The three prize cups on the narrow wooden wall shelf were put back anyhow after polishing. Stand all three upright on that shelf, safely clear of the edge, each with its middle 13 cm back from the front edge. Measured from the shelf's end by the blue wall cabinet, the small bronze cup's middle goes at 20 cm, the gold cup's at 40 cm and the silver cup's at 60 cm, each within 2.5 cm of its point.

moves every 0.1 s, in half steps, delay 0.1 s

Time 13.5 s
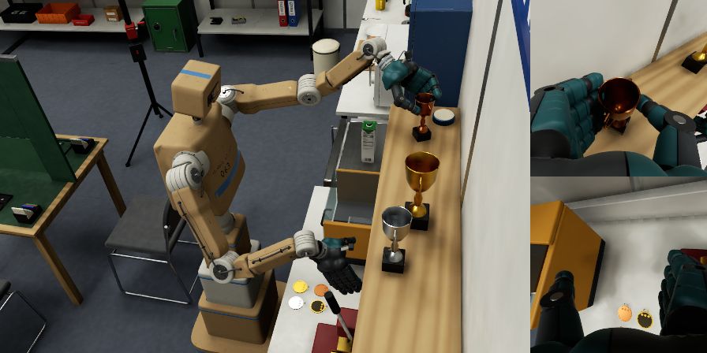C542 R534881548561576521491533406156t500404681i543593684m514593684r486593684l457593684e418865543 L606762623554550432422500437053t500542680i543463684m514463684r486463684l457463684e509780692

Lt500502500i500498500m500498500r500498500l500498500
Lt500502500i500498500m500497500r500498500l500498500
Lt500506500i500494500m500493500r500494500l500494500
Lt500507500i500493500m500491500r500493500l500493500
Lt500505500m500493500
Lm500496500
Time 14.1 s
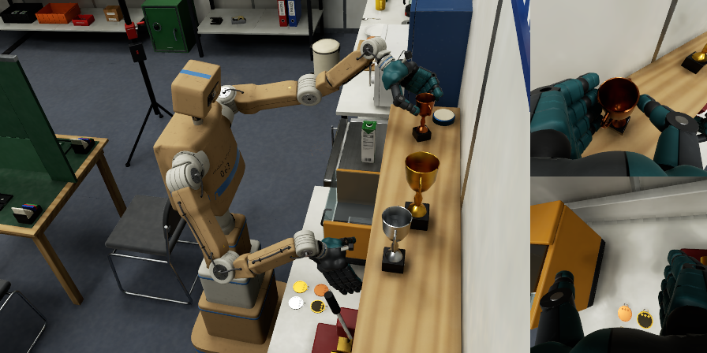C542 R534881548561576521491533406156t500404681i543593684m514593684r486593684l457593684e418865543 L606761623554550432422500437064t500546680i543456684m514456684r486456684l457456684e509780692

Lm500499500
hold
Lt500501500
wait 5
L495502505
hold
hold
hold
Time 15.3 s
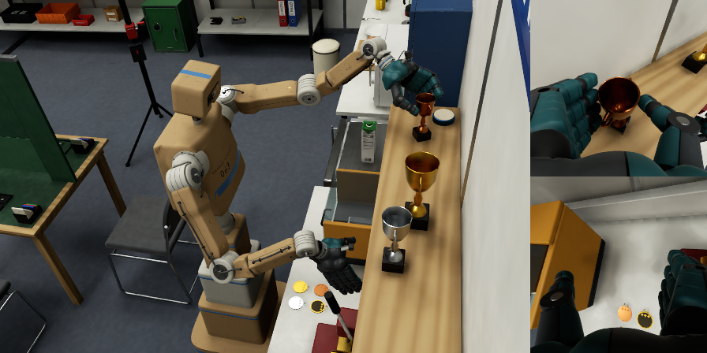C542 R534881548561576521491533406156t500404681i543593684m514593684r486593684l457593684e418865543 L606762623554550433422500437067t500548680i543455684m514455684r486455684l457455684e509780692

R494482501498500498500t500505500i500495500m500495500r500495500l500495500 L484496515t500506500i500495500m500495500r500495500l500495500
R492460499495502497500t500511500i500489500m500489500r500489500l500489500 L474490526t500511500i500489500m500489500r500489500l500489500
R488440500495502493500t500511500i500489500m500489500r500489500l500489500 L462484542i500490500m500490500r500490500l500490500
R486426500493502491500t500510499i500489500m500489500r500489500l500489500 L454480554
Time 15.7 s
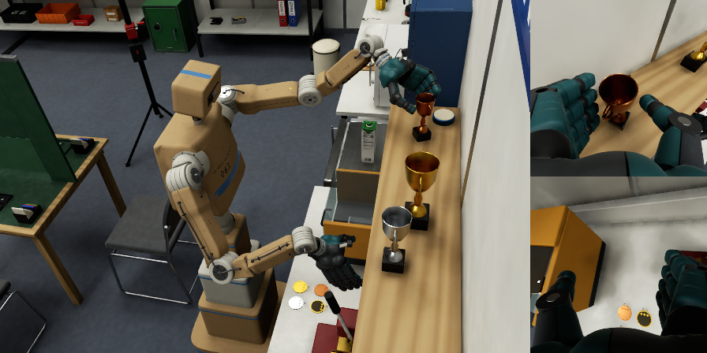C542 R534875548563576519491531405149t500410682i543586684m514586684r486586684l457586684e418864542 L603760626555550433422500437079t500553680i543448684m514448684r486448684l457448684e509782694

R488414498493502491500t500509499i500489500m500489500r500489500l500489500 L445476565
R489404496491502491500t500510499i500489499m500489499r500489499l500489499 L439474574
R489400494490504489500t500510499i500490499m500490499r500490499l500490499 L435474579
R489398494490504489500t500510500i500489500m500489500r500489500l500489500 L433476579
